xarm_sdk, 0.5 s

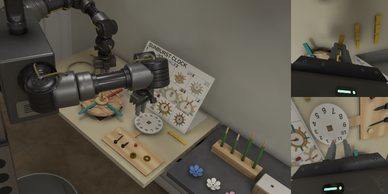R 525 -94 79, 0 1 -100, -94 -34 0, 24. L 471 229 69, 1 0 -100, 99 -11 1, 13. Base. Camera -76 -1122 1138, 40 66 -63, 89 -44 10
right.set_servo_cartesian([525.3, -94.2, 79.3, -179.9, 0.3, -69.9])
right.set_gripper_position(186)
left.set_servo_cartesian([470.9, 229.0, 68.9, 179.4, 0.1, 83.5])
left.set_gripper_position(102)
base.move(0.0, 0.0, 0.0)

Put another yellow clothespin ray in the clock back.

right.set_servo_cartesian([615.4, -196.2, 77.8, -180.3, 0.0, -70.4])
right.set_gripper_position(210)
left.set_servo_cartesian([379.1, 121.0, 78.9, 176.7, 0.9, 63.3])
left.set_gripper_position(55)
